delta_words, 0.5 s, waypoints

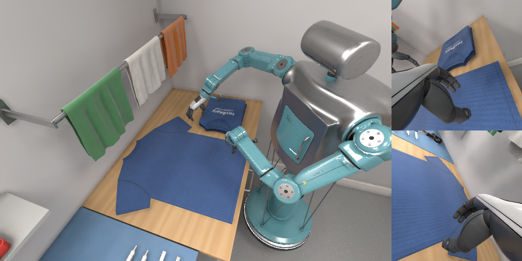R -39 782 923, 0 100 0, -94 0 -35, 50, tips 15 15 124, 21 79 125, 4 80 125. L 139 831 719, 0 100 0, 16 0 -99, 50, tips 15 -15 124, 21 -79 125, 4 -79 126. Base. Camera 1730, -4 69 72, 100 6 0

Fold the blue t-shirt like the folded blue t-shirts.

R left 18 down 5 away 69 ccw 2 close 1t500500500i500500500m500499500 L right 84 down 5 away 103 cw 25 open 1t500500500i500500500m500500500 B500500500
